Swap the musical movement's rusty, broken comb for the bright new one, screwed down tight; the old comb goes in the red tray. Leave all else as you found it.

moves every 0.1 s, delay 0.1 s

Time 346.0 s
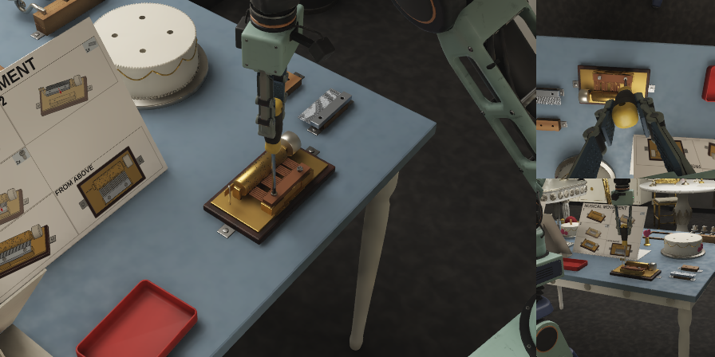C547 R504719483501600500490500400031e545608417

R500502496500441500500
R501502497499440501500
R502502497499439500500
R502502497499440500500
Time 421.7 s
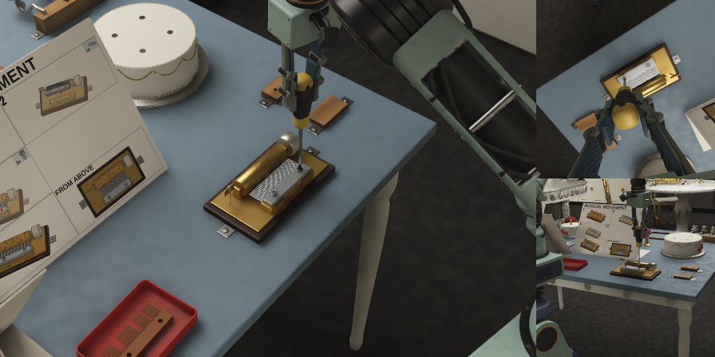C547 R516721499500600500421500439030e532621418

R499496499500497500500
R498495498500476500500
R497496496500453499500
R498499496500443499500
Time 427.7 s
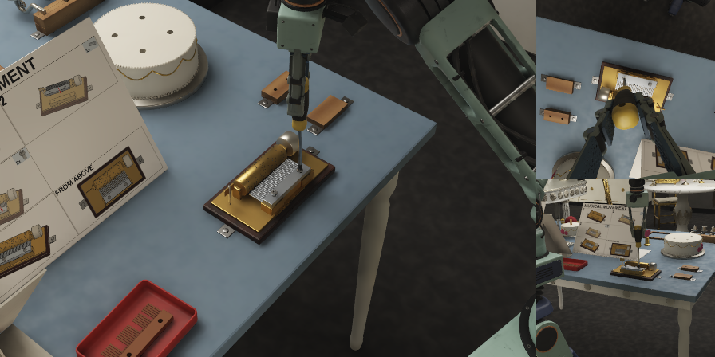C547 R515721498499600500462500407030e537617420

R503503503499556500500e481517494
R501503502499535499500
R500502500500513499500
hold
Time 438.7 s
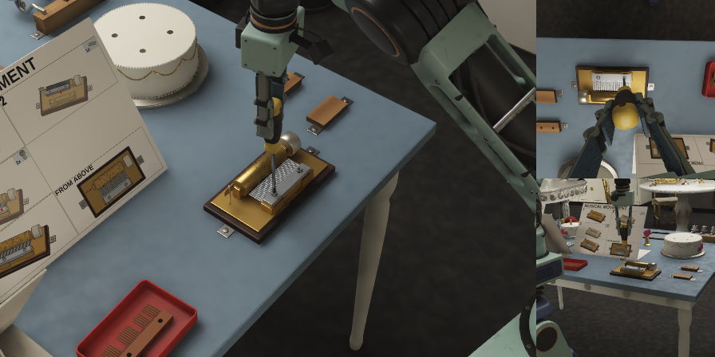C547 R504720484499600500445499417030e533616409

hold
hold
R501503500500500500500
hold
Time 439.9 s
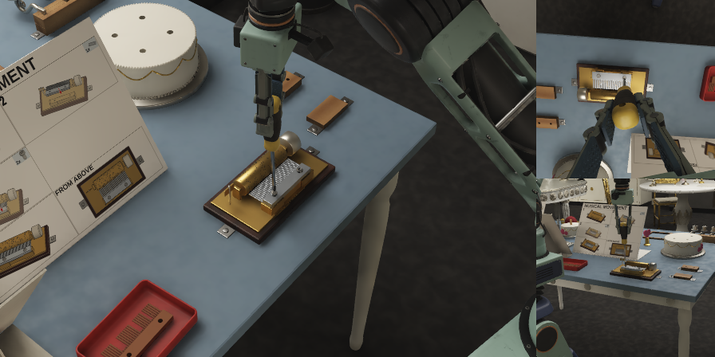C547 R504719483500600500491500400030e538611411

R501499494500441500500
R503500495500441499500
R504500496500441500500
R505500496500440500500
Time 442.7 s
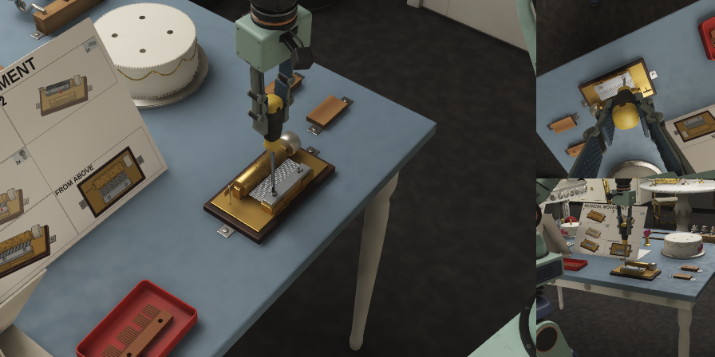C547 R504720484500600500428500431030e569610440

R504502502500547501500
R505502501500557501500
R506502501499560500500
R505502499499560500500
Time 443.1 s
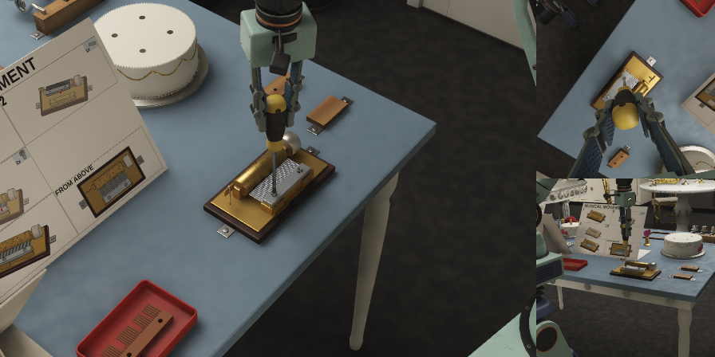C547 R506720485499600500400499492030e566608436

R505502498499560500500
R505502496499560500500
R504502495499560500500
R503502494499560500500
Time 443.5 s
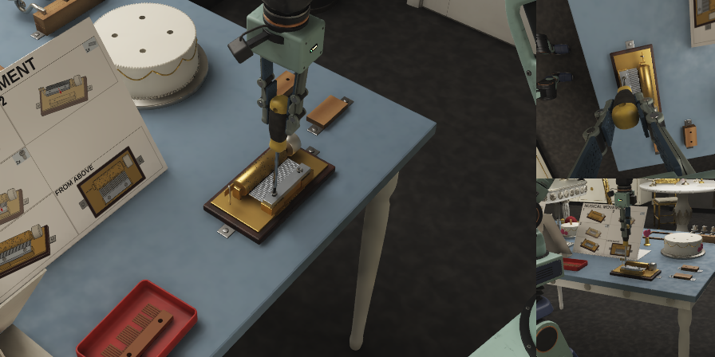C547 R509720484499600500432499573030e563605430

R502502494499560500500
R500502493498560500500
R499502493498560500500
R498502493499560500500
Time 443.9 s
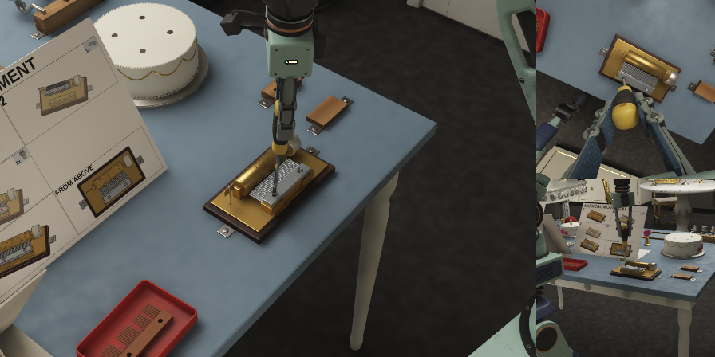C547 R509720482499600501514499599030e558604424

R497502494499561501500e483502486
R496502495498561501500
R494502496498560501500
R494502497499561501500
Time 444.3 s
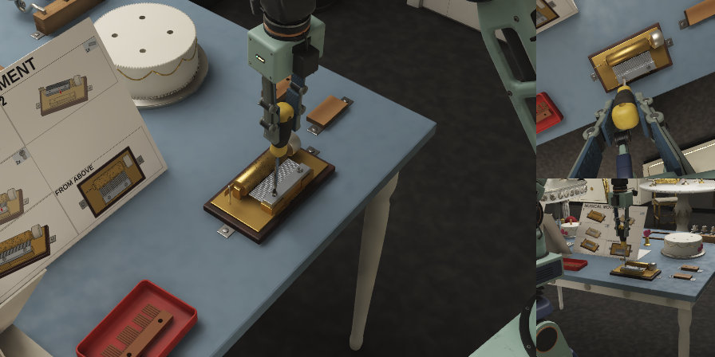C547 R508720480500600501586500550030e552605418

R494502498499560501500
R493502500499560501500
R493502501499560501500
R494502502499560501500
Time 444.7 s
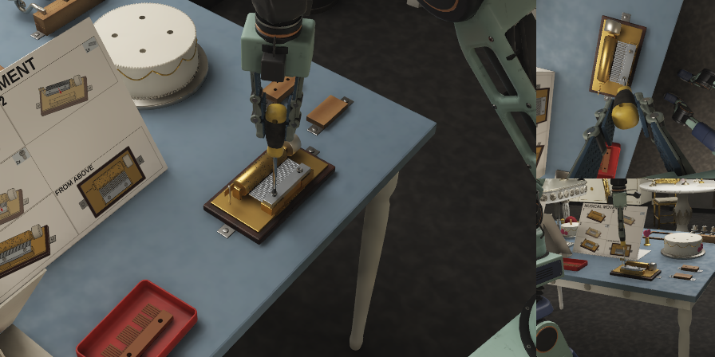C547 R506720480500600500593500465030e545608414

R495502503500561501500
R496502504500561501500
R498502505500560501500
R499502505500560501500
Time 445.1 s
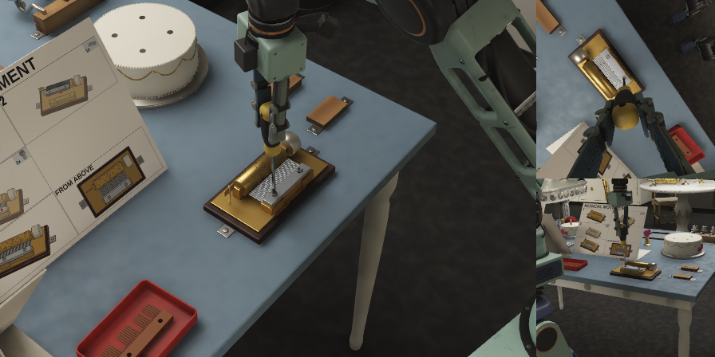C547 R504720481500600500530500405030e538612411

R500502505500560501500
R501502505500560500500
R502502505500557500500e483514492
R502502503500535500500
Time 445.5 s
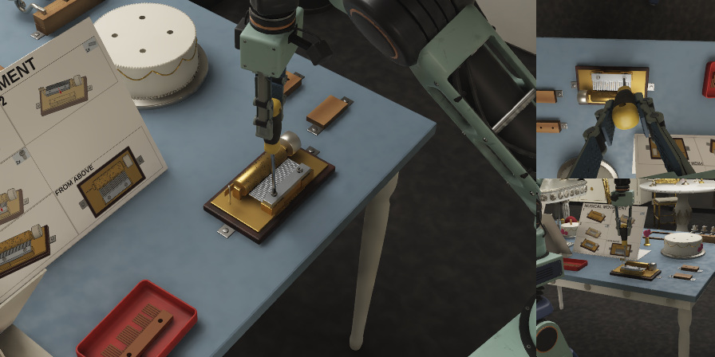C547 R504720484500600500445500416030e532616408

R500502500500513500500
hold
hold
R500498500
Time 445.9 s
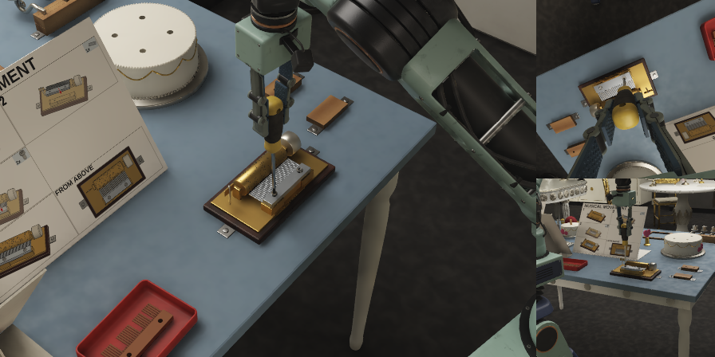C547 R504720484500600500429500430030e531617408

R500495500500496500500
R499495498500475500500
R498497496500453499500
R497499495500443499500
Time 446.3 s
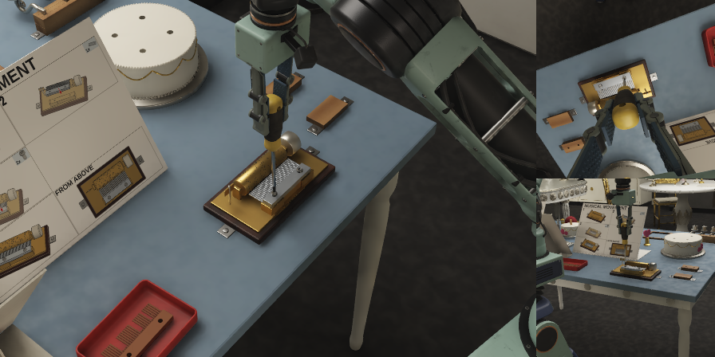C547 R504719484500600500450500414030e534615409

R498499494500442500500
R500500494500441500500
R502500494500441500500
R503499495500441500500
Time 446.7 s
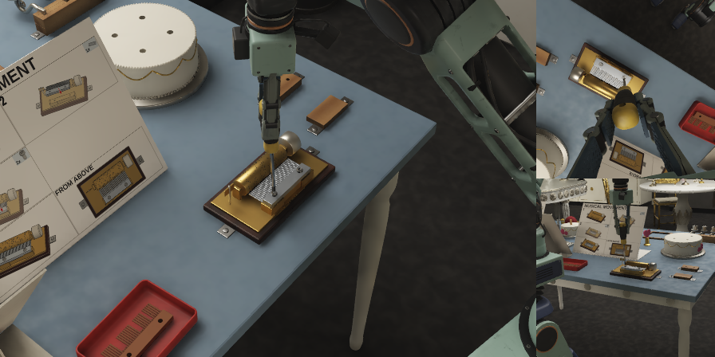C547 R504719481500600500535500406030e541610411

R504499495500440500500
R505500496500442500500
R506500498500441499500
R507500499500440499500
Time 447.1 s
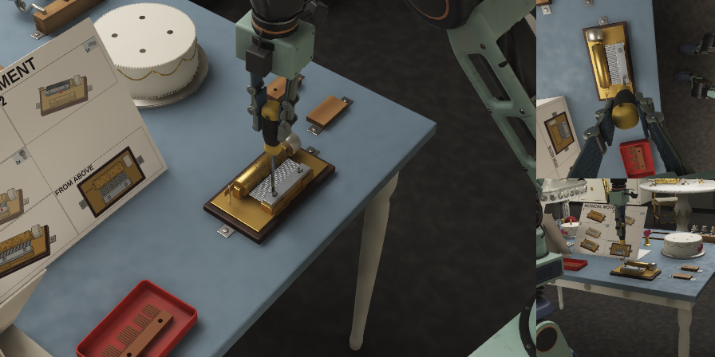C547 R506719479500600500595500468030e548606415

R506499500500441500500
R505499502500441500500e512496508
R505499503500440499500
R504500504500441499500
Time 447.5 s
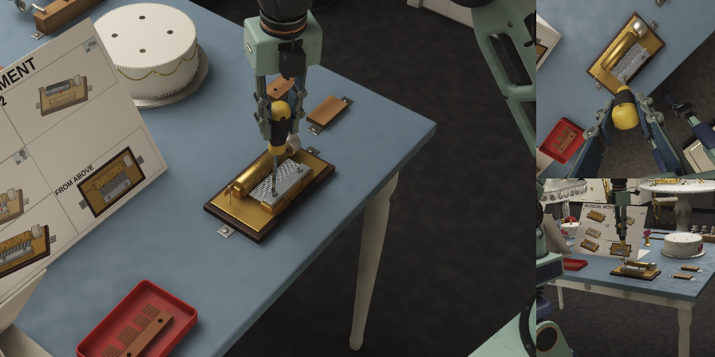C547 R508719480500600500584500554030e554604419

R504500505500441499500
R503500505500441500500
R501500506500441500500
R500500506501440500500
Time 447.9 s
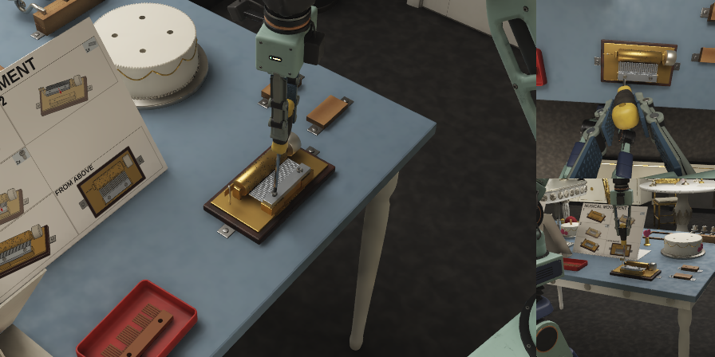C547 R509719482500600500510500599030e559604425

R499500506501440500500
R497500505500441500500
R496500505500441500500
R495500504501442500500
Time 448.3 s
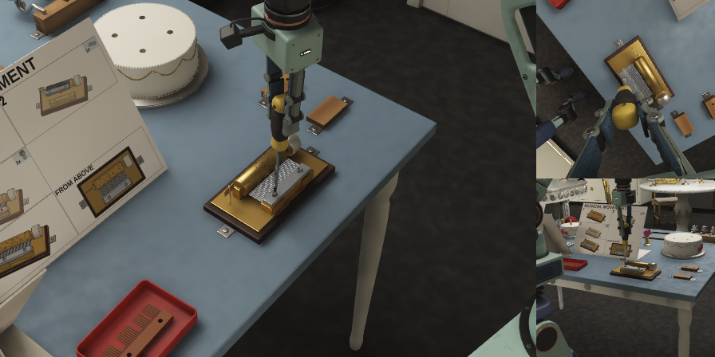C547 R508719484500600500428500569030e563606431

R495500502501441500500
R494499500500441500500
R494499500500440500500
R494500499501441500500
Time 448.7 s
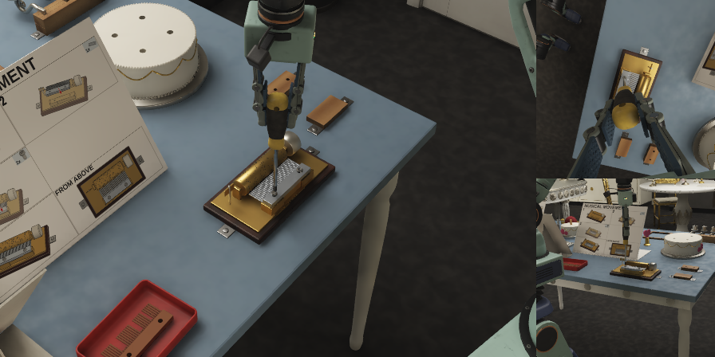C547 R506719485500600500401500487030e567608437

R495500497501445500500
R497501498500467500500
R499503499500488500500
R500504500
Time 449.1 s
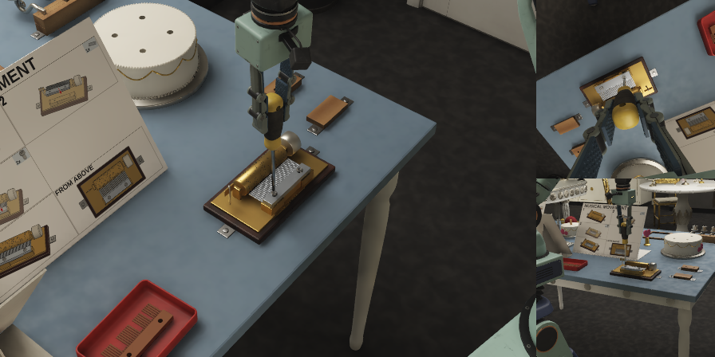C547 R504719484500600500428500430030e569610440

R501505500500504500500
R502503501499525500500e492498494
R504502502499547500500
R505502501500558500500
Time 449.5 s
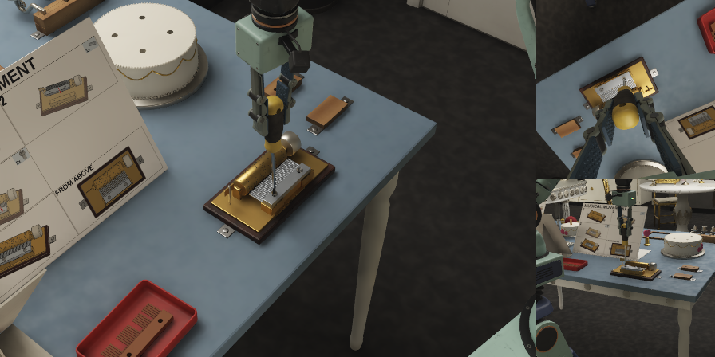C547 R505720485499600499413499450030e567609438

R506502500500560500500
R506502499499560500500
R505502498499560500500
R504502496499560499500
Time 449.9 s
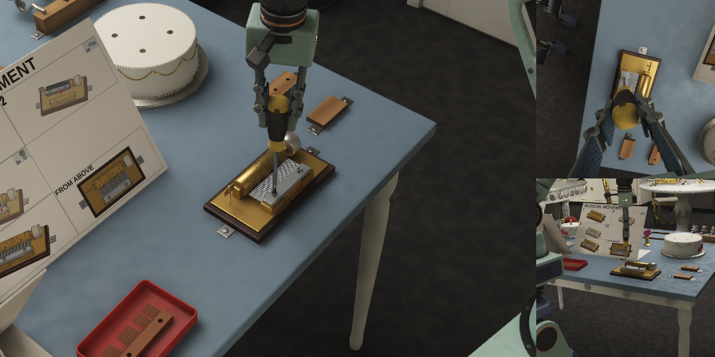C547 R508720485499600500407499536030e564606432

R504502495499560499500
R503502494499559500500
R502502493499559500500
R500502493499560500500
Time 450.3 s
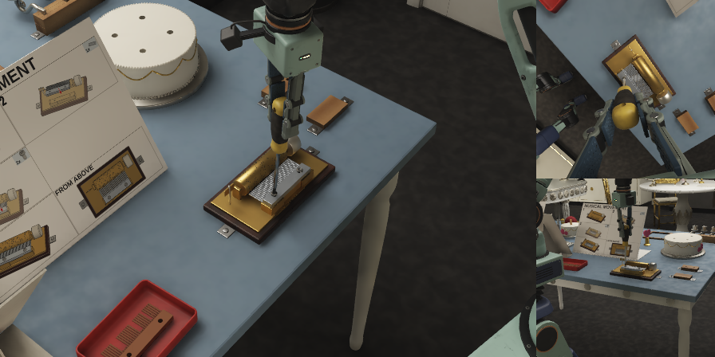C547 R509720483499600501470499595030e560604426

R499502493498560500500
R498502493498560500500
R497502493499561501500
R495502494499561501500
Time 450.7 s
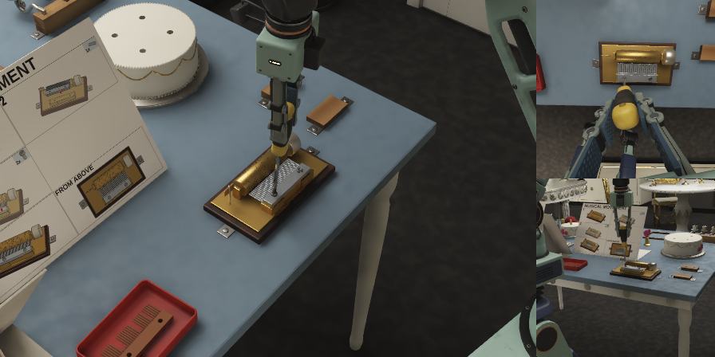C547 R509721481500600501556499583030e555604421

R494502496498559501500
R493502498498560501500e481507489
R493502498499559501500
R493502499499560501500
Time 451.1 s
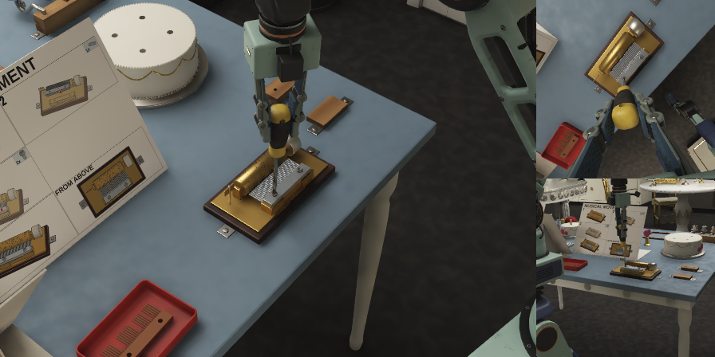C547 R507721479500600500600500508030e547606415

R494502501499560501500
R494502502499559501500
R495502503500560501500
R496502504500560501500
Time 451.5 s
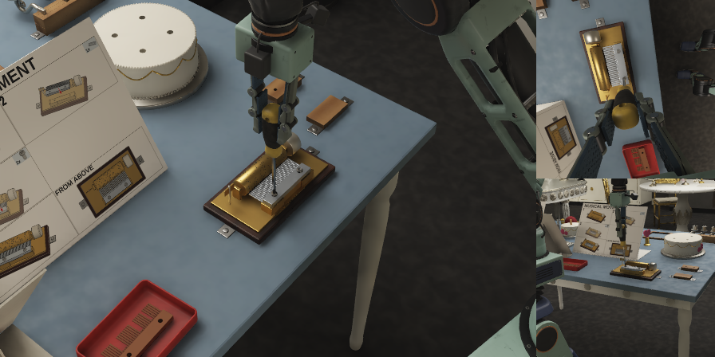C547 R504721480500600500568500427030e541610412

R497502505500559501500
R499502505500560501500
R500502505500560500500
R501502505500560500500
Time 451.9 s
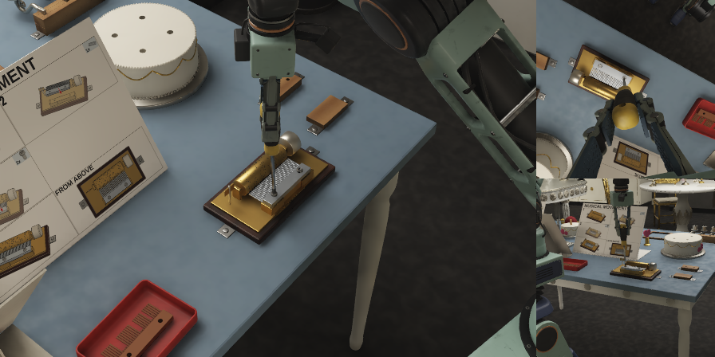C547 R504721483499600500486500401030e535614409

R502502505500556500500
R502502502500536500500
Re493506497
hold
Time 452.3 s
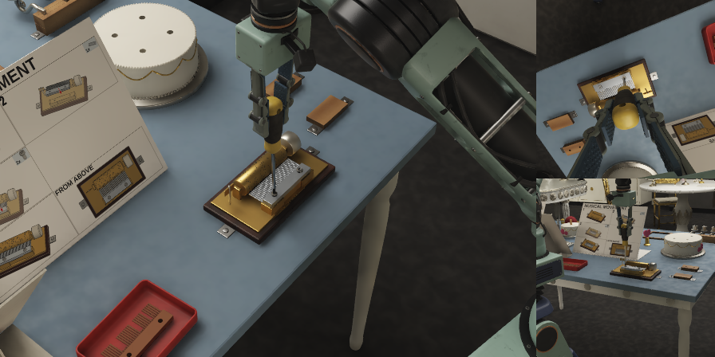C547 R504721484499600500429499430030e531618407

hold
R500498500
R500495500500496500500
R499495498500475500500
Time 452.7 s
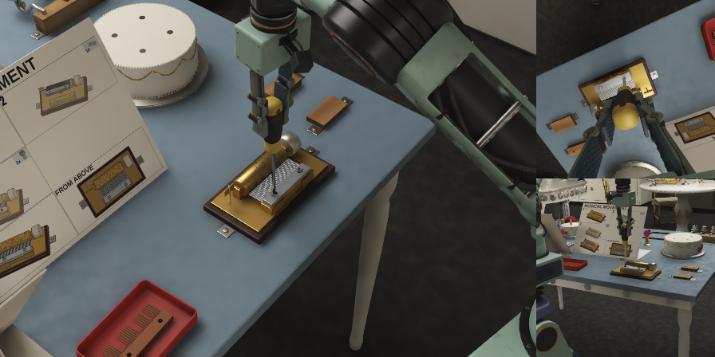C547 R504720484500600500429500429030e531617407

R497498496500453499500
R498499495500443499500
R498499494500441500500
R500499494500441500500
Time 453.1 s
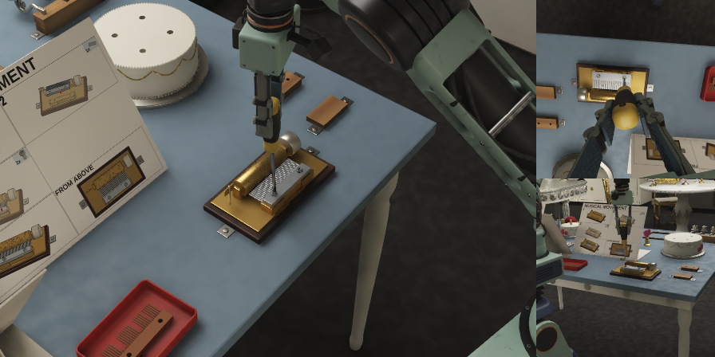C547 R503719482500600500491500400030e536613409

R502499494500442500500
R503499494500441500500
R504500495500441500500
R505500496500441499500
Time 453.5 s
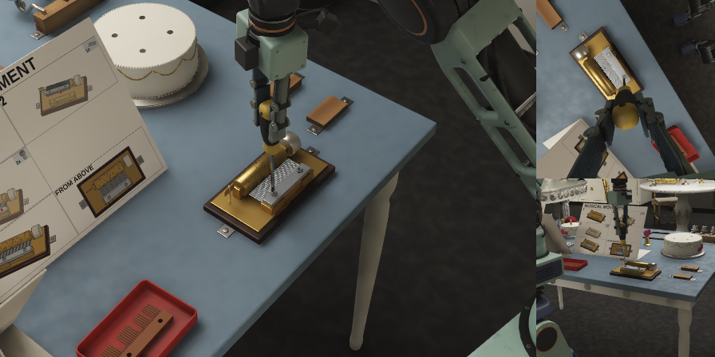C547 R504719480500600500572500431030e544608413

R506500498500441499500
R506500499500441499500
R506499500500441500500
R506499501500441500500e513496509
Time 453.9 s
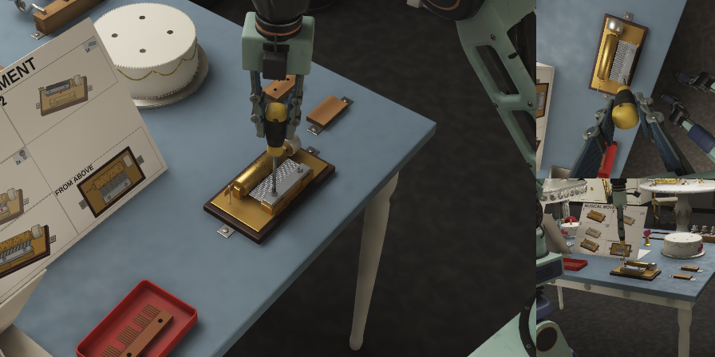C547 R507719479500600500599500514030e551605417

R506499503500442499500
R505500504500441499500
R504500505500441499500
R503500506500441500500
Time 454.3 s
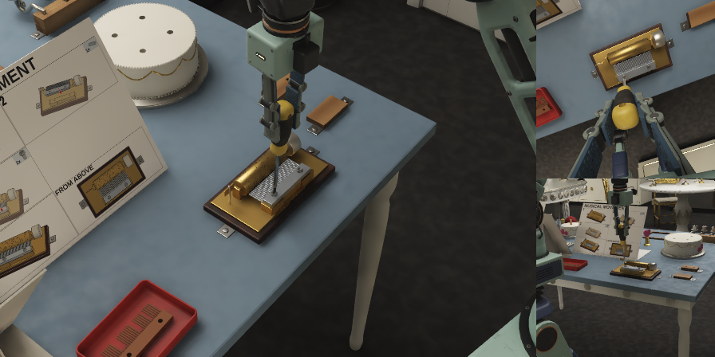C547 R509719480500600500552500586030e556604422

R501500506500441500500
R499500506500440500500
R498500506501441500500
R497500505501442500500
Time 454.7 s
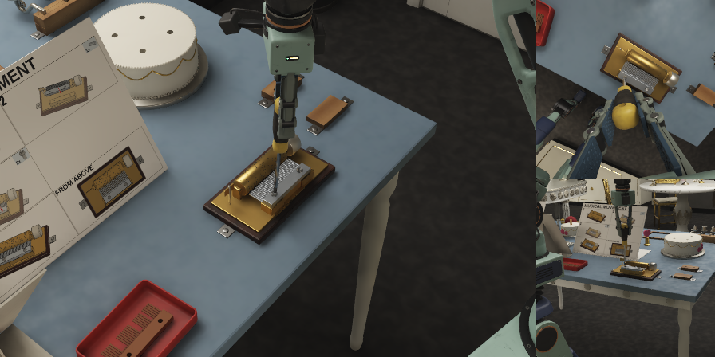C547 R509719483500600500465500594030e561605428

R496499505501441500500
R495499504500440500500
R494500503500441500500
R494501501501442500500
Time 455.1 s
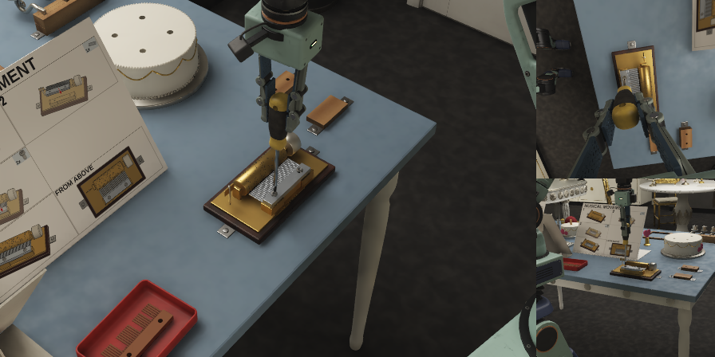C547 R507719485500600500405500531030e565607434

R494500499501441500500e506504509
R495500498500441500500e505505509
R495500498500445500500e507505509
R497500498500465500500e505504507
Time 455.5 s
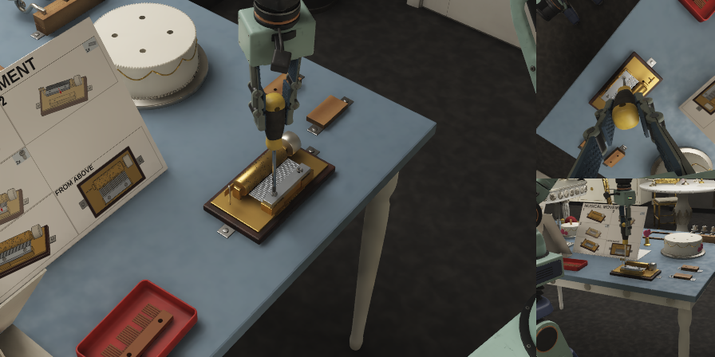C547 R505719485500600500416500446030e568609438

R499502499500488500500
R499504500
R500505500500504500500
R502503501500525500500
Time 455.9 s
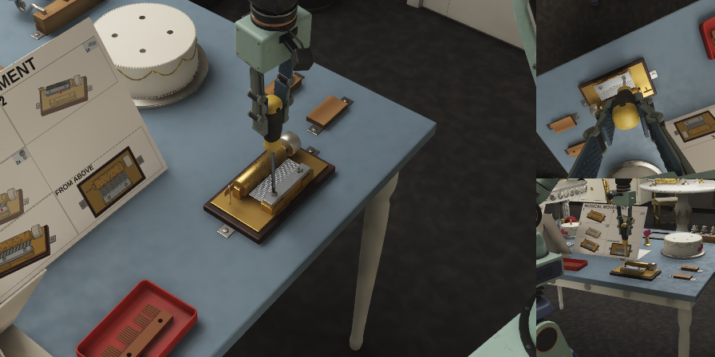C547 R504720484500600500428500430030e568610439

R504502502500547500500
R506502501500557500500
R506502500500560500500
R506502499499559500500
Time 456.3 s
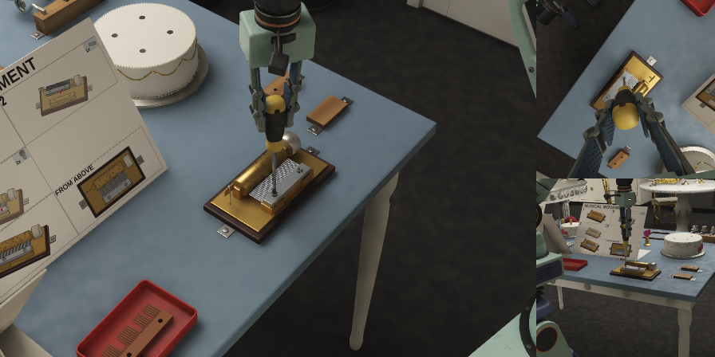C547 R506721485499600500400499492030e565608435

R506502498499560500500
R505502496499560500500
R504502495499560499500
R503502494499559499500
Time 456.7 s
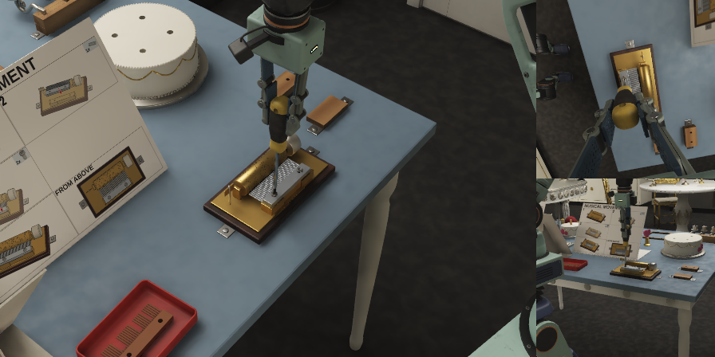C547 R509721484499600500432499573030e561606429

R502502493499560500500
R501502492499560500500
R499502493498559500500
R498502493498559500500
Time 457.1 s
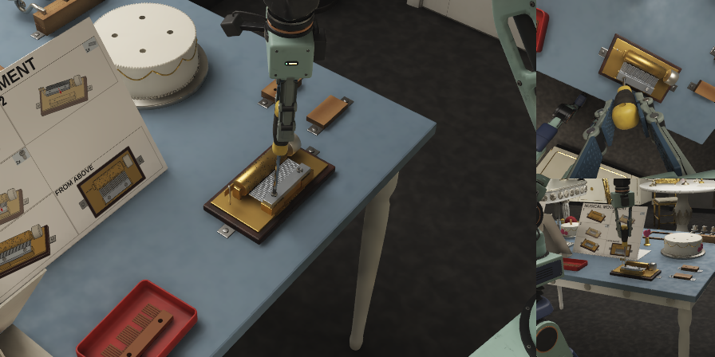C547 R510721482500600501515499599030e557604423

R497502493498560501500e483502487
R495502494499559501500e482503487
R494501495499558500500
R493501497498559501500
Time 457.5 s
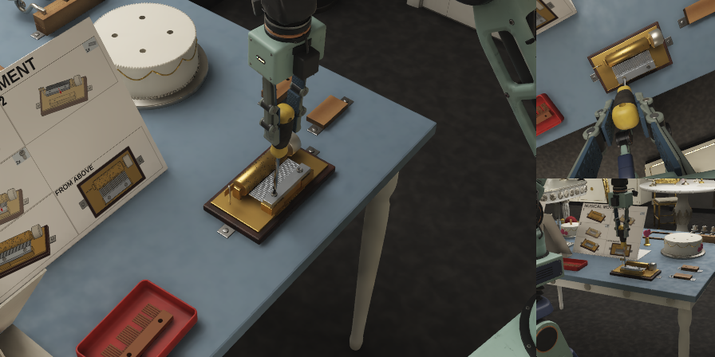C547 R508721480500600501587499550030e550605417

R494502498498559501500
R493502500499559501500
R493502500499559501500
R494502502499560501500
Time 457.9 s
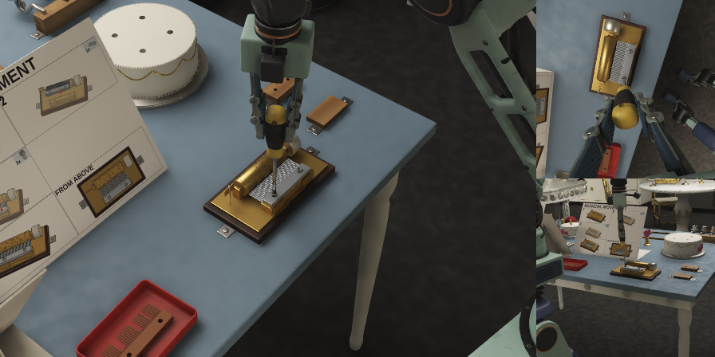C547 R505721479500600500593500464030e543608413

R495502503499560501500
R496502504500559501500
R498502505500558501500
R499502506500558501500e483514492
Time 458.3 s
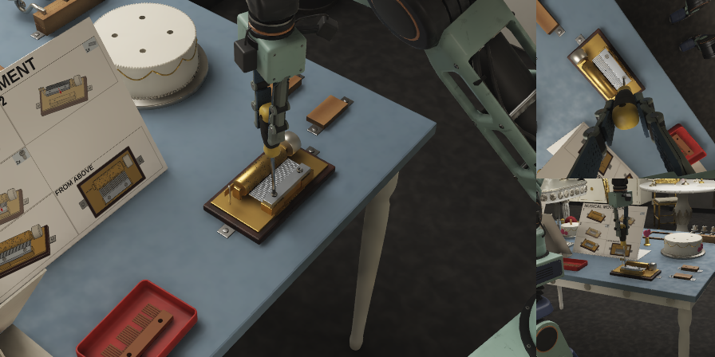C547 R504721481500600500529500404030e537612410

R500502506500560500500
R501502505500560500500
R503502504500555500500
R502502502500534500500
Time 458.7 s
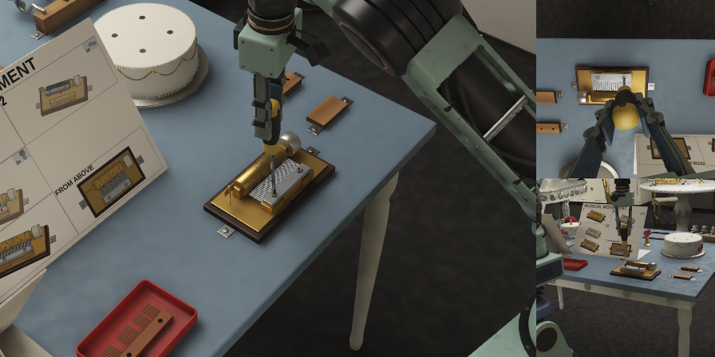C547 R504721484499600500444500417030e531618407

hold
R500502500
hold
R501501500
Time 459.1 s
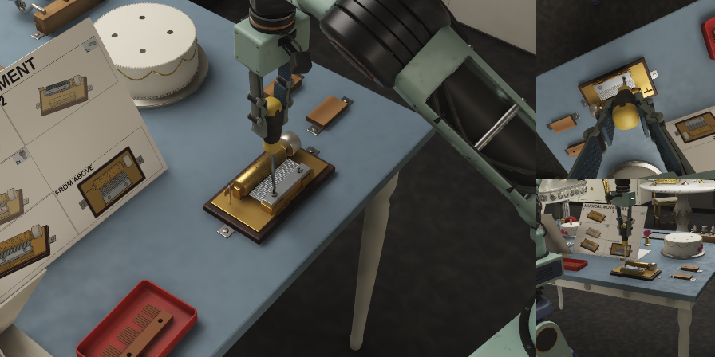C547 R504721484500600500429500430030e530619407

R501498500
R500495500500496500500
R499495498500475499500
R497498495500453499500
